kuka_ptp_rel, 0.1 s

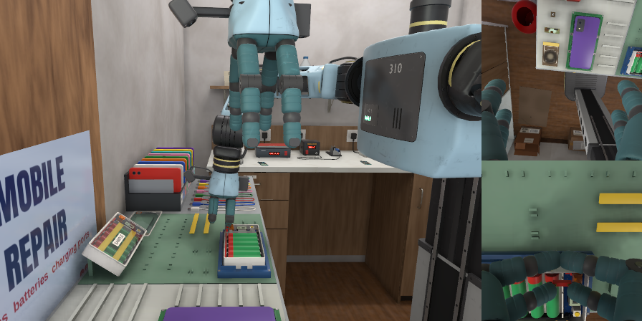R joints 93 40 -113 115 -104 70 -8, 422 -129 45, 10 -2 -99, -8 -100 1, 0, tips 19 -7 107, 19 5 107, -19 13 109, -19 -13 109. L joints 119 62 -93 113 -68 105 -37, 402 251 314, 0 0 -100, 0 -100 0, 112, tips 19 66 131, 19 -66 131, -19 -66 131, -19 66 131. Torso joints 787. Base. Camera 467 617 351, -12 -97 -20, -99 12 1

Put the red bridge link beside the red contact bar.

R: PTP_REL {A1 0.00, A2 -0.09, A3 0.05, A4 -0.08, A5 0.05, A6 0.04, A7 0.00}
